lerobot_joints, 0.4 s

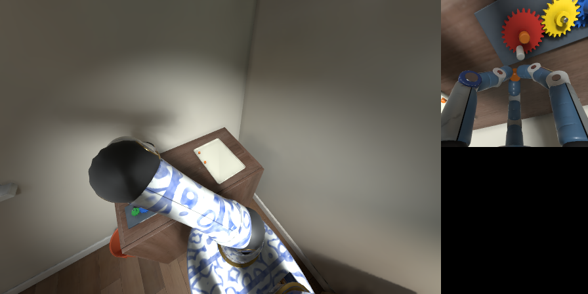R joints -59 35 -44 115 35 41 -43, 451 168 91, 5 0 -100, 79 62 4, 9, tips 0 -11 145, 11 6 145, -11 6 145. Torso joints 533. Base. Camera 7 111 755, 57 -34 -75, -51 -86 0
{"j1.pos": -59.1, "j2.pos": 34.8, "j3.pos": -43.6, "j4.pos": 114.8, "j5.pos": 34.7, "j6.pos": 41.1, "j7.pos": -43.3, "grip.pos": 6, "thumb_x.pos": 0.0, "thumb_y.pos": -11.3, "thumb_z.pos": 145.0, "index_x.pos": 11.1, "index_y.pos": 5.9, "index_z.pos": 145.1, "middle_x.pos": -11.1, "middle_y.pos": 6.4, "middle_z.pos": 145.3, "t1.pos": 532.5, "forward.pos": 0.0, "left.pos": 0.0, "turn_left.pos": 0.0}

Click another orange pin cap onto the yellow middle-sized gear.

{"j1.pos": -66.7, "j2.pos": 37.0, "j3.pos": -42.3, "j4.pos": 113.6, "j5.pos": 36.1, "j6.pos": 40.5, "j7.pos": -36.8, "grip.pos": 0, "thumb_x.pos": 0.0, "thumb_y.pos": 4.7, "thumb_z.pos": 135.9, "index_x.pos": -11.0, "index_y.pos": -6.0, "index_z.pos": 130.1, "middle_x.pos": 11.3, "middle_y.pos": -6.3, "middle_z.pos": 129.8, "t1.pos": 532.3, "forward.pos": 0.0, "left.pos": 0.0, "turn_left.pos": 0.0}
